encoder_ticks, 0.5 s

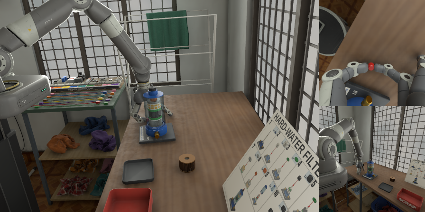R joints -46 56 -7 93 2 36 -18, 496 378 844, 0 0 -100, 75 66 0, 12, tips 0 -21 157, 30 121 160, 0 14 159, -30 120 161. Torso joints 871. Base. Camera 844 -839 1437, -21 90 -38, 98 19 -8
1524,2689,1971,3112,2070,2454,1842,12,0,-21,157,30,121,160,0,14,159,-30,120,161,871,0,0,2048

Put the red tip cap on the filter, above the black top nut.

1523,2682,1970,3115,2068,2458,1842,0,0,-16,156,30,108,169,0,8,156,-30,108,169,871,0,0,2048
